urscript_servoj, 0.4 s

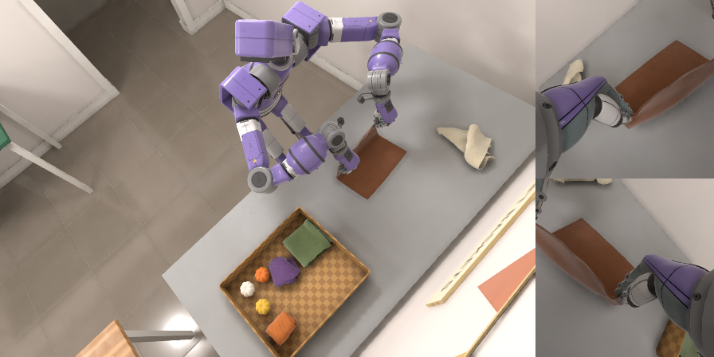R joints 95 43 -61 118 63 -99 58, 460 -116 125, -33 -4 -94, 94 12 -33, 0, tips 14 41 125, 26 49 125, 3 50 126, -13 47 122. L joints 108 45 -78 117 69 -89 64, 465 115 125, -33 3 -94, -94 10 33, 0, tips 16 -43 124, 23 -53 127, 3 -49 126, -13 -47 122. Torso joints 388. Base. Camera 790 -619 1311, -40 21 -89, 75 63 -19
servoj([1.6524, 0.7427, -1.0706, 2.0666, 1.1006, -1.7259, 1.0200]) # right
rq_move(255) # right
set_thumb([0.014, 0.041, 0.125]) # right
set_index([0.026, 0.049, 0.125]) # right
set_middle([0.003, 0.050, 0.126]) # right
set_ring([-0.013, 0.047, 0.122]) # right
servoj([1.8932, 0.7939, -1.3616, 2.0467, 1.2027, -1.5550, 1.1165]) # left
rq_move(255) # left
set_thumb([0.016, -0.043, 0.124]) # left
set_index([0.023, -0.053, 0.127]) # left
set_middle([0.003, -0.049, 0.126]) # left
set_ring([-0.013, -0.047, 0.122]) # left
set_torso([0.388])
set_base([0.000, 0.000, 0.0000])

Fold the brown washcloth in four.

servoj([1.6777, 0.6253, -1.0788, 1.7703, 1.1170, -1.7808, 1.0825]) # right
set_thumb([0.018, 0.064, 0.115]) # right
set_index([0.020, 0.036, 0.119]) # right
set_middle([0.004, 0.043, 0.122]) # right
servoj([1.8840, 0.6669, -1.3576, 1.7420, 1.2583, -1.6064, 1.1618]) # left
set_thumb([0.018, -0.065, 0.115]) # left
set_index([0.020, -0.037, 0.120]) # left
set_middle([0.004, -0.042, 0.122]) # left
set_base([0.000, 0.000, -0.0001])
